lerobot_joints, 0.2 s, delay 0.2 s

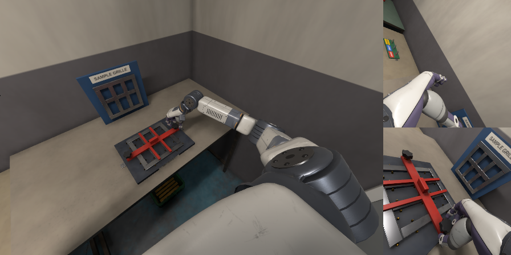R joints 33 46 -34 87 62 -60 -16, 600 -297 60, 0 -1 -100, 83 56 -1, 25, tips 15 19 124, 15 75 126, 6 43 74, -10 40 66, -21 39 60. L joints 44 26 -22 135 2 -97 130, 572 182 463, 85 -51 -10, -48 -85 20, 96, tips 15 12 123, 21 -106 124, 4 -106 125, -13 -107 122, -28 -104 102. Torso joints 785. Base. Head -37 48. Camera 113 -48 645, 54 -40 -74, -60 -80 0
{"right_j1.pos": 33.0, "right_j2.pos": 45.9, "right_j3.pos": -33.6, "right_j4.pos": 87.2, "right_j5.pos": 62.5, "right_j6.pos": -59.6, "right_j7.pos": -15.8, "right_grip.pos": 26, "right_thumb_x.pos": 15.1, "right_thumb_y.pos": 18.7, "right_thumb_z.pos": 124.5, "right_index_x.pos": 15.3, "right_index_y.pos": 74.5, "right_index_z.pos": 125.7, "right_middle_x.pos": 5.8, "right_middle_y.pos": 43.3, "right_middle_z.pos": 73.8, "right_ring_x.pos": -10.0, "right_ring_y.pos": 40.5, "right_ring_z.pos": 66.1, "right_little_x.pos": -21.4, "right_little_y.pos": 39.0, "right_little_z.pos": 59.8, "left_j1.pos": 44.0, "left_j2.pos": 25.5, "left_j3.pos": -22.2, "left_j4.pos": 135.1, "left_j5.pos": 1.6, "left_j6.pos": -97.0, "left_j7.pos": 129.6, "left_grip.pos": 100, "left_thumb_x.pos": 15.0, "left_thumb_y.pos": 12.0, "left_thumb_z.pos": 123.1, "left_index_x.pos": 21.1, "left_index_y.pos": -105.7, "left_index_z.pos": 124.2, "left_middle_x.pos": 4.0, "left_middle_y.pos": -106.2, "left_middle_z.pos": 125.3, "left_ring_x.pos": -12.6, "left_ring_y.pos": -106.9, "left_ring_z.pos": 121.5, "left_little_x.pos": -28.1, "left_little_y.pos": -104.4, "left_little_z.pos": 102.2, "t1.pos": 784.6, "forward.pos": 0.0, "left.pos": 0.0, "turn_left.pos": 0.0, "pan.pos": -36.7, "tilt.pos": 47.9}

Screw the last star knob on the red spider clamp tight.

{"right_j1.pos": 46.9, "right_j2.pos": 39.2, "right_j3.pos": -38.4, "right_j4.pos": 62.7, "right_j5.pos": 87.7, "right_j6.pos": -80.9, "right_j7.pos": -76.1, "right_grip.pos": 26, "right_thumb_x.pos": 15.0, "right_thumb_y.pos": 18.9, "right_thumb_z.pos": 124.4, "right_index_x.pos": 15.2, "right_index_y.pos": 73.9, "right_index_z.pos": 125.7, "right_middle_x.pos": 5.7, "right_middle_y.pos": 43.3, "right_middle_z.pos": 73.9, "right_ring_x.pos": -10.1, "right_ring_y.pos": 40.5, "right_ring_z.pos": 66.2, "right_little_x.pos": -21.3, "right_little_y.pos": 39.3, "right_little_z.pos": 59.4, "left_j1.pos": 44.0, "left_j2.pos": 25.6, "left_j3.pos": -22.2, "left_j4.pos": 135.1, "left_j5.pos": 1.7, "left_j6.pos": -97.0, "left_j7.pos": 129.6, "left_grip.pos": 100, "left_thumb_x.pos": 15.0, "left_thumb_y.pos": 12.0, "left_thumb_z.pos": 123.1, "left_index_x.pos": 21.1, "left_index_y.pos": -105.6, "left_index_z.pos": 124.2, "left_middle_x.pos": 4.0, "left_middle_y.pos": -106.2, "left_middle_z.pos": 125.3, "left_ring_x.pos": -12.6, "left_ring_y.pos": -106.9, "left_ring_z.pos": 121.5, "left_little_x.pos": -28.1, "left_little_y.pos": -104.4, "left_little_z.pos": 102.2, "t1.pos": 784.6, "forward.pos": 0.1, "left.pos": 0.0, "turn_left.pos": 0.0, "pan.pos": -36.6, "tilt.pos": 47.9}
